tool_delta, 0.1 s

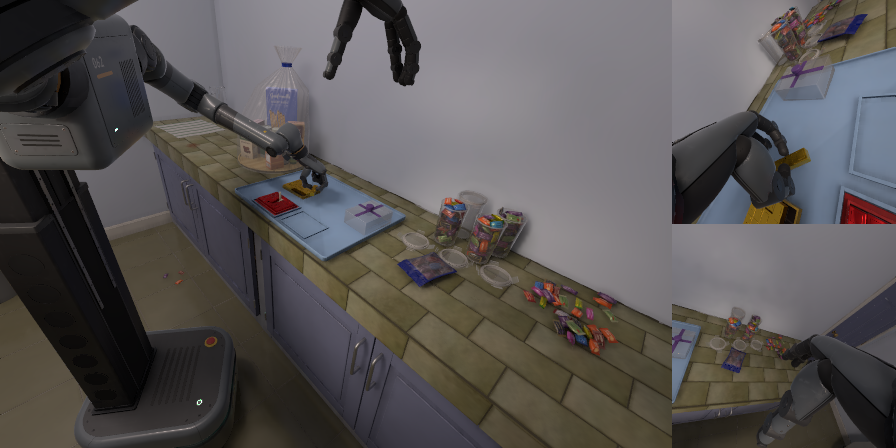R 52 53 525, 1 100 0, 98 -1 18, 96, tips 17 -11 123, 29 104 124, 6 105 125, -18 105 121. L -42 522 1049, -1 100 1, -100 -1 -4, 4, tips 17 -31 108, 25 -58 110, 6 -45 63, -13 -42 57. Base. Camera 1345, 4 54 84, 100 -8 0

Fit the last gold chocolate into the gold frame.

R500500500t500500501i500500500m500499500r500500500 L480520500501500464496t501493497i500507497m500500500r500501501 B500500500
